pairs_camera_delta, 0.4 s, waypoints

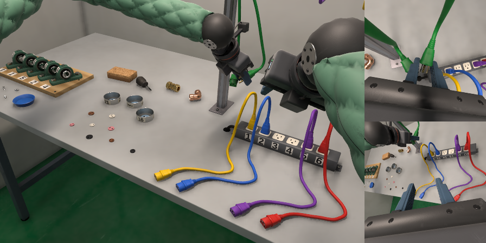R 179 -49 588, -5 13 99, 92 40 -1, 46. L 184 -129 971, 47 47 75, 54 51 -66, 25. Camera 606, 1 -83 -56

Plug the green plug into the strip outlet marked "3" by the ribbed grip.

R: position x=+3 y=-22 z=+45 rotation rx=+10.5 ry=-5.8 rz=-7.9 | L: position x=-8 y=-3 z=-41 rotation rx=-2.7 ry=+24.6 rz=+8.5 grip=-25
